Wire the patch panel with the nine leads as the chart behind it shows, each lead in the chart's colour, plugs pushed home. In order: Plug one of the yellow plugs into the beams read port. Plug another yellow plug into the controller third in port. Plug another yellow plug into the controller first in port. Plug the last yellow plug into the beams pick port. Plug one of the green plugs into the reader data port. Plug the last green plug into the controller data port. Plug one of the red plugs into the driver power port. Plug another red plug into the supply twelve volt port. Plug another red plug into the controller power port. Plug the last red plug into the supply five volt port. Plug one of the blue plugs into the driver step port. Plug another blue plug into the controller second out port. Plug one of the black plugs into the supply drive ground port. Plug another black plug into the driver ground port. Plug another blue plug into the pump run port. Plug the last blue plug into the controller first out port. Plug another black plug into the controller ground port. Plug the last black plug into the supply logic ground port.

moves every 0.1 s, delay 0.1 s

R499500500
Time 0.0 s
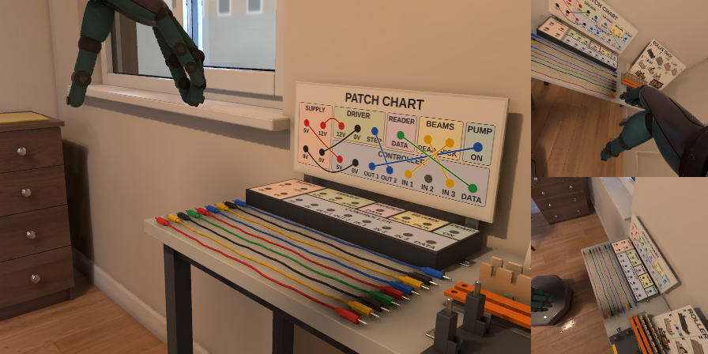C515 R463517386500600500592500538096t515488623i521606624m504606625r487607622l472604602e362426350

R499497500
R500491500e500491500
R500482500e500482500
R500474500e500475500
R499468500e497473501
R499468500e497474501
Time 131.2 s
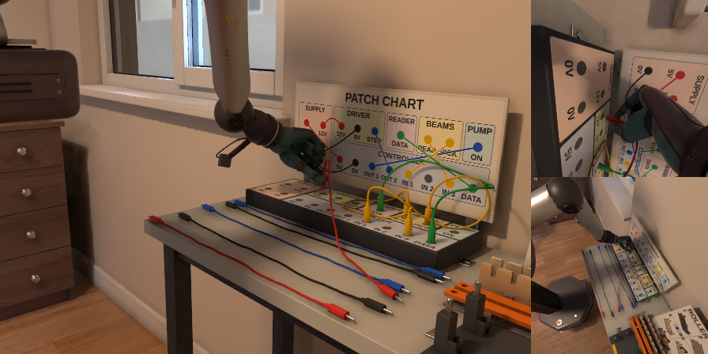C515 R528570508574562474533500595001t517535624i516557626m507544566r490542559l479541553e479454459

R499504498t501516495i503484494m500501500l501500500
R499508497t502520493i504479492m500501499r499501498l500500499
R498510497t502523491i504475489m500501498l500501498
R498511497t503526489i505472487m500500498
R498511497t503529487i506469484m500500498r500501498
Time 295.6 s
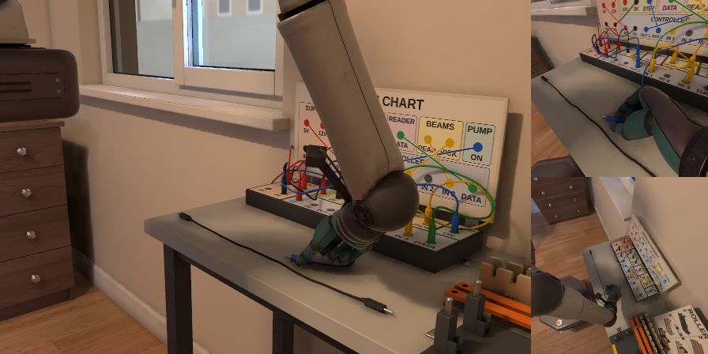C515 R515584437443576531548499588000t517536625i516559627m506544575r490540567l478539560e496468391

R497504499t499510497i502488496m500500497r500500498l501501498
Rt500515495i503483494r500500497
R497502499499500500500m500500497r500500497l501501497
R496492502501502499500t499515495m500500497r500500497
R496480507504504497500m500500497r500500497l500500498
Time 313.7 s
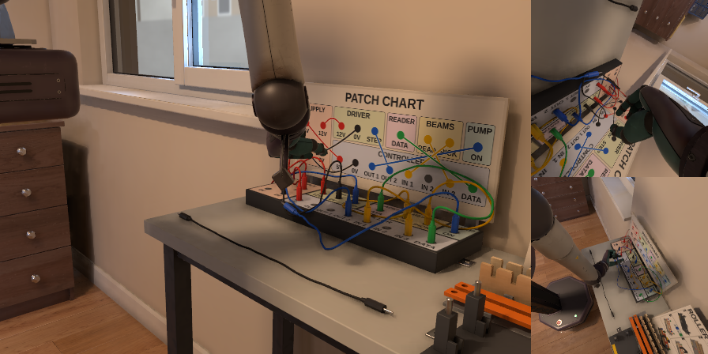C515 R520550476570531564429531563008t515531624i515564626m506544574r490540566l478539560e487437420

R494505495497479493500
R494505495498479493500
R493506495498480493500
R493508496498480492500
R494509496498480492500
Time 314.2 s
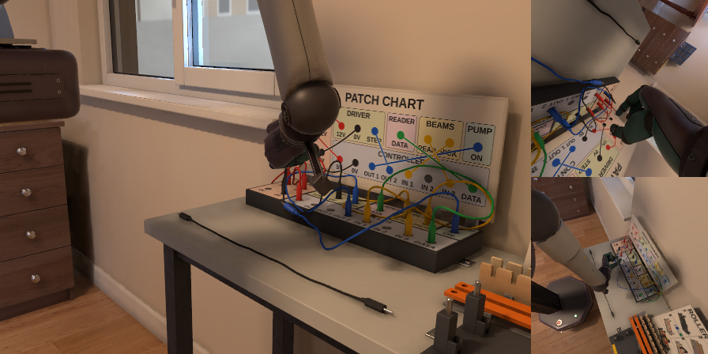C515 R517553474550527583417541537008t515531624i515564626m506544574r490540566l478539560e488440422

R494510496498479492500
R494511496498479492500
R494512496499480491500
R495514497499480491500
R495516496499480491500
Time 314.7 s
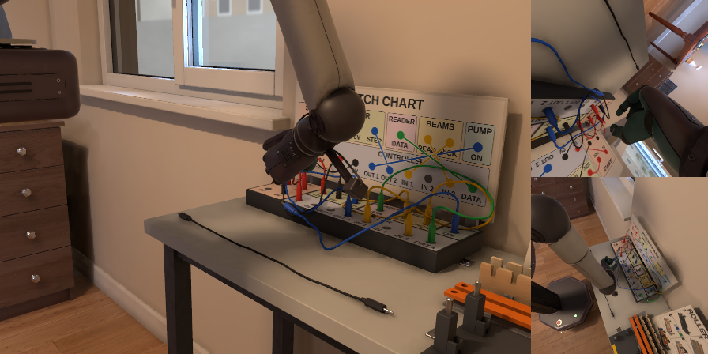C515 R513557473524525594415553508008t515531624i515564626m506544574r490540566l478539560e490445425

R495519496499480490500
R496521497499481490500e505518506
R497524499500481489500
R499527500500482489500
R500528505500486491500
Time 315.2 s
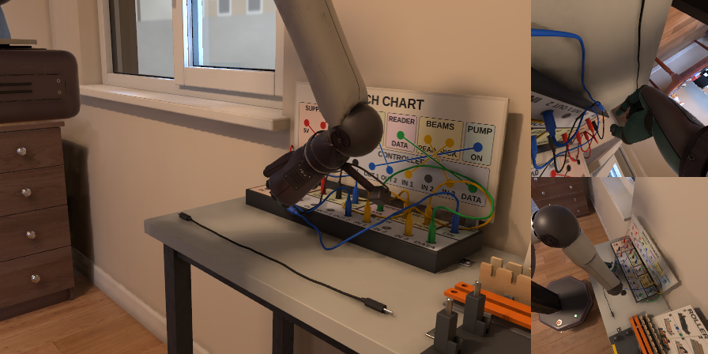C515 R511566472499524597426565483008t515531624i515564626m506544574r490540566l478539560e493453429

R502526508499491493500
R501517507499495496500
R501508504500498498500
hold
hold
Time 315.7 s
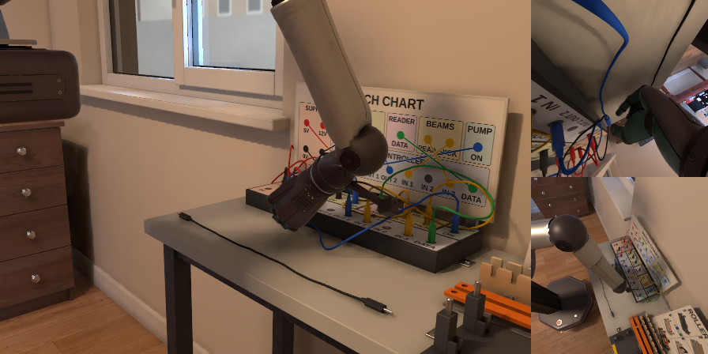C515 R511576474487524596436572473008t515531624i515564626m506544574r490540566l478539560e494462432

R499499499
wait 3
R499500499
hold
hold
R499500502499500499500
R499502506498501498500
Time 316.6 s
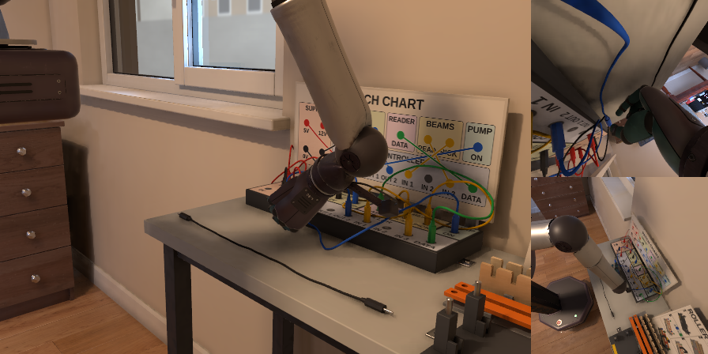C515 R511576474487525596436572473008t515531624i515564626m506544574r490540566l478539560e494462432

R500504509
R501505510
R501505510
R501504508
R501502505
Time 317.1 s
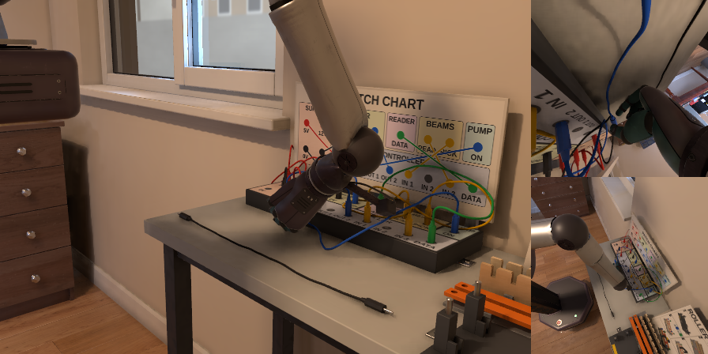C515 R511579478488526596437572472008t515531624i515564626m506544574r490540566l478539560e494463435

R500501502
hold
hold
Rt500505500i500495500
hold
Rt500505500i500495500
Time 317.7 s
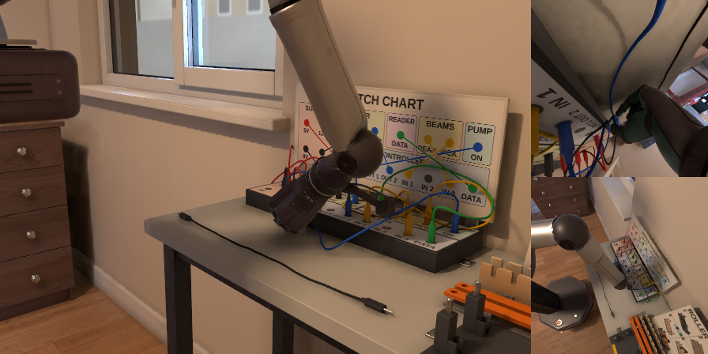C515 R511579479488526596437572473003t515534624i515561626m506544574r490540566l478539560e494464435

Rt500505500i501495500
Rt500501499i500497499
Rt501505498i501493498m500500499r500500499l501500499
Rt501509497i502489496m500500497r500500497l501500497
Rt501514496i502486495
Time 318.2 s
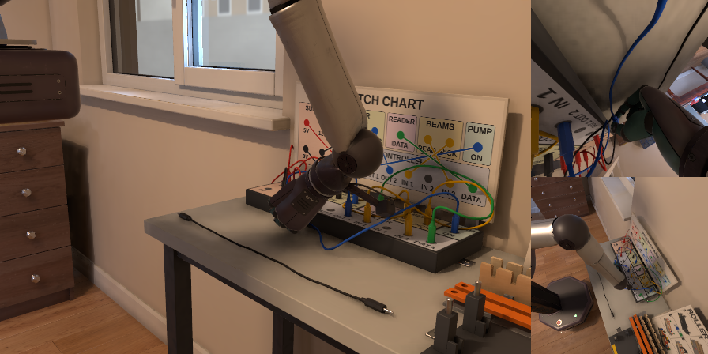C515 R511579479488526596437572473001t515535624i516558626m506544573r490540566l479539559e494464435

R499497499t501513496m500500497r500500497l501500497
R499494497m500500497r500500497l500500498
R499493496m500500497l500500498
Rm500500497r500500497l500500498
hold
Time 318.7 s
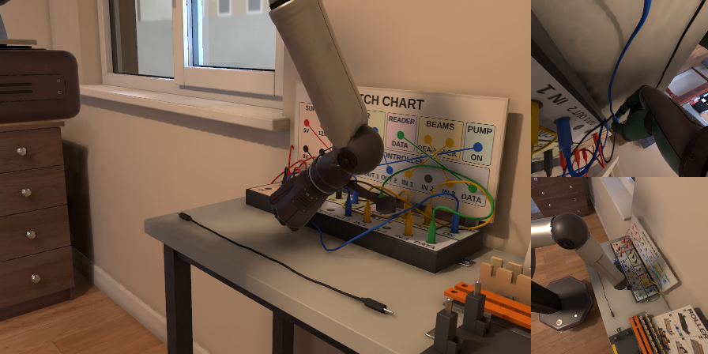C515 R512577478488526596437572473000t515536624i516558626m507544569r490540561l479539555e493462435

Rm500500497r500501497l500501498
hold
hold
R498495497m500500497r500501498l500501498
R498491494
R497487490
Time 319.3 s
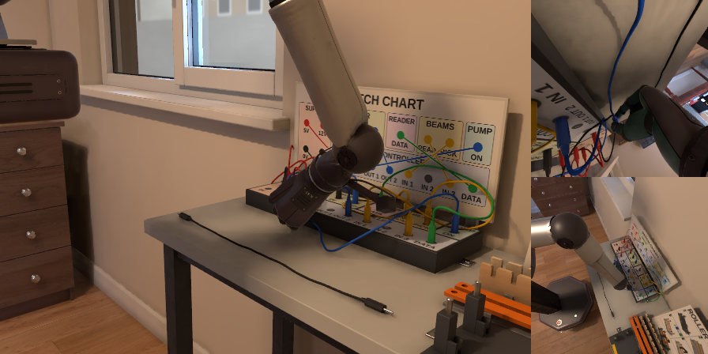C515 R511576478488526596437572473000t515536624i516558626m507544564r490541557l478541552e493462435

R497486490m500501499r499501499
R498489492
R499494496
hold
hold
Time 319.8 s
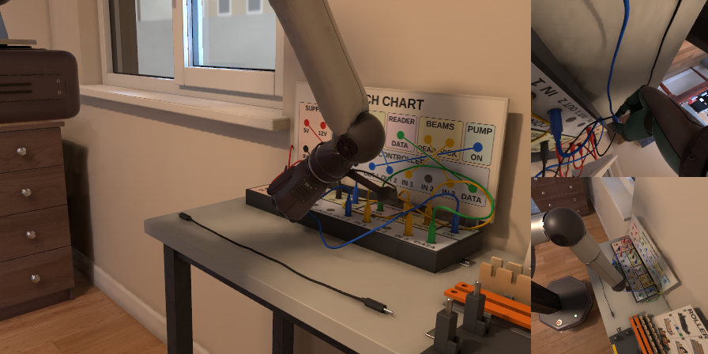C515 R511572474488526596437572473000t515536624i516558626m507545563r490542556l478541551e493457433

hold
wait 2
R497500498t501511497i502488497r500501500
R495500496t501509497i502490497
R493499495t501507498i501492497m500500501l500500501
R493499494t501506499i501493498m500499502r500499502
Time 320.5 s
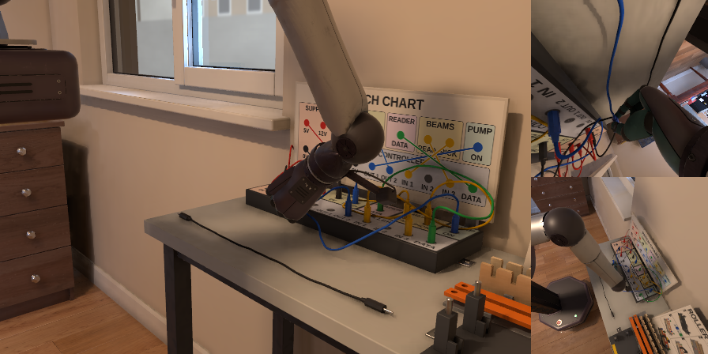C515 R510572474488526596437572473000t515536624i516558626m507545563r490543556l478541551e493457433

R493499494i501494498m500499503l501499502
R493499494t501505499i501495499m500499504r500499503l501499503
R495499496r500499503
Rm500500503l500500502
Rt500504499r500499502l500500502
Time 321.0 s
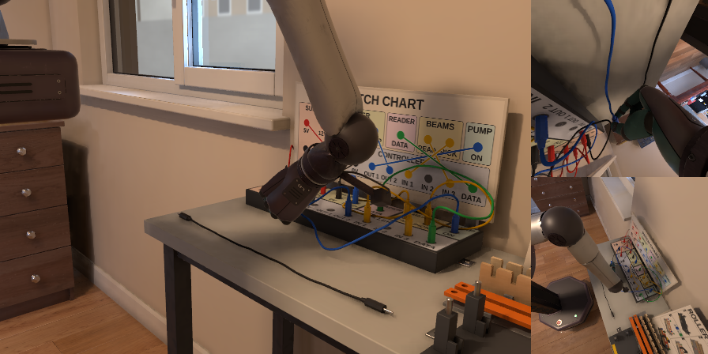C515 R507572472488526596437572473000t515536625i516558626m507544567r490541560l479540554e493456432

Rm500500502
Ri500495499r500500502l501499501
R500497499t501506498i501494498m500500502l501499501
R505487495499500497500t501510496i502489496m499500500r500501500l501500500
R510475491499500493500t501513496i502487495m500500497r500500497l500501498
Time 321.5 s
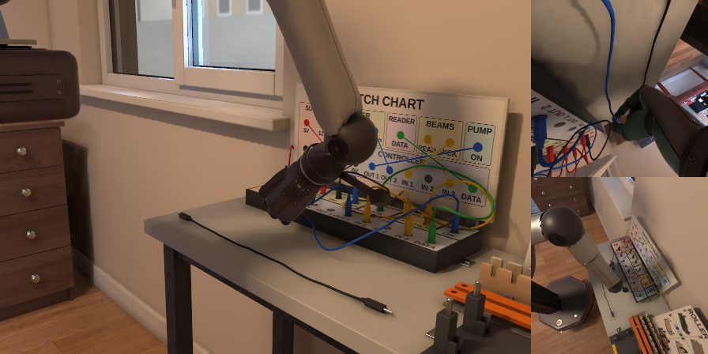C515 R507572472488526596437572473000t515535625i516558626m507544570r490541562l479540556e492455432

R515467490497499487500t501513496
R517465491495499483500m500500497r500500497l500500498
R517467494493498481500m500500497r500501497l500501498
R515471495492498481500m500500497l500501498
R513476497491498480500
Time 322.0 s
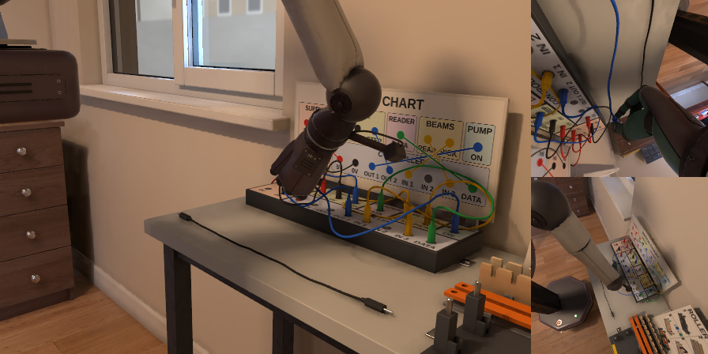C515 R514560468493533594452581468000t515536625i516557626m507544566r490541559l478541553e486440432

R511479499491498480500m500501498r500501498l500501498
R510481501490498481500
R509483502489498481500
R508485503488498481500
R507487503488498481500
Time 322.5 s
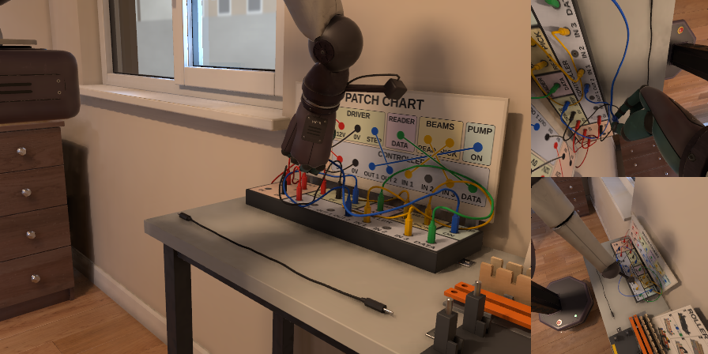C515 R520551467502547588479586454000t515536625i516557626m507545563r490543556l478542551e475427437

R506489503488497482500
R505491504488497482500
R505492504488497482500
R504493505487498482500
R504494506487498482500
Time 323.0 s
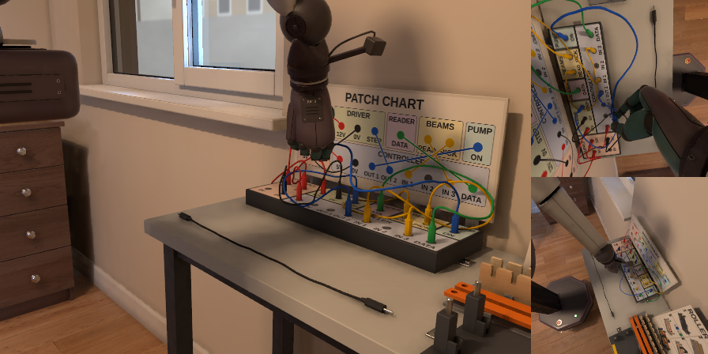C515 R523547469515561578507577437000t515536625i516557626m507545563r490543556l478542551e463419446

R504495506487497483500
R504497507487497483500
R503498507487496483500
R502500507486496483500
R502502507486496483500
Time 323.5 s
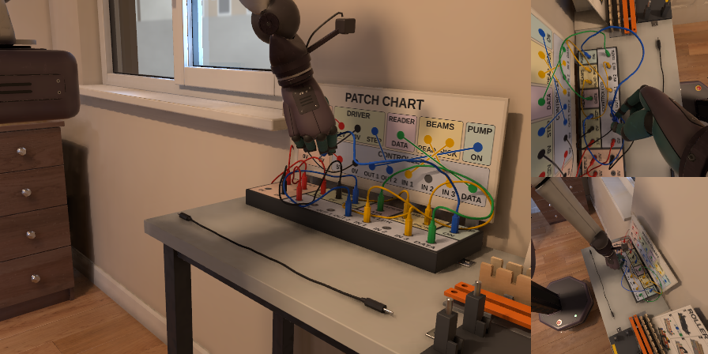C515 R526546471528569567527561425000t515536625i516557626m507545563r490543556l478542551e455419455

R502504508486496483500
R502506508486496483500
R502508508486496483500
R502511508486495484500
R501516509486494484500
